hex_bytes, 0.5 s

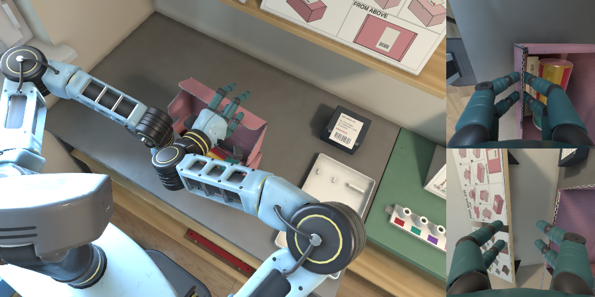R 59 600 447, 57 14 81, -8 99 -11, 51, tips 19 -35 131, 19 32 130, -19 32 130, -19 -35 131. L -100 849 434, 11 98 15, 57 -19 80, 0, tips 19 6 130, 19 -7 130, -19 -7 130, -19 6 130. Base. Camera 940, 5 88 48, 100 -5 0

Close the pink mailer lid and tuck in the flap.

7FB9DE7BF6527F87FA6878007BF80080087D80180087E8028007C1800800800800800800800FFF800800800800800800800800800800800800800800800
